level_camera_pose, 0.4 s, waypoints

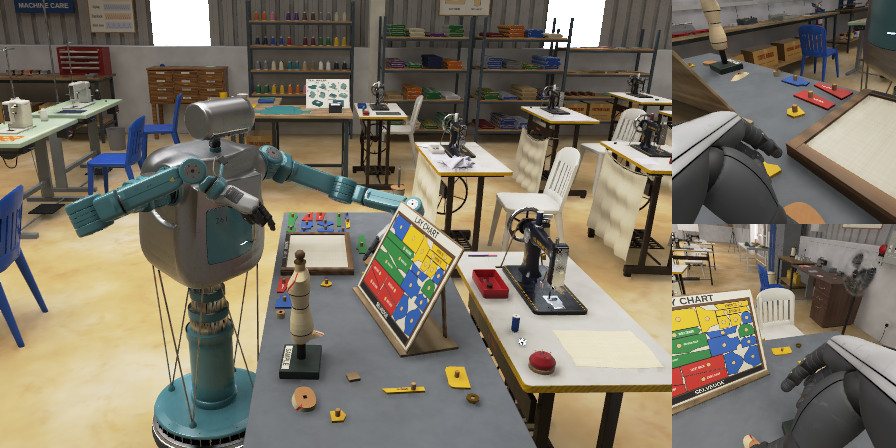R -193 519 1480, 37 82 45, 78 -1 -62, 41, tips 15 8 125, 15 85 126, 6 43 74. L 130 798 1975, -54 82 20, 37 1 93, 64, tips 15 7 124, 15 -101 125, 7 -44 74. Base. Camera 854, 0 33 94, 100 -1 0
R452630620537582545578499438041t500500500i500500500m500500500 L533700744446582520537501593064t500500500i500500500m500500500 B500500500

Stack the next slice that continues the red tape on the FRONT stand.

L532699743446582520537501593064 B518540500
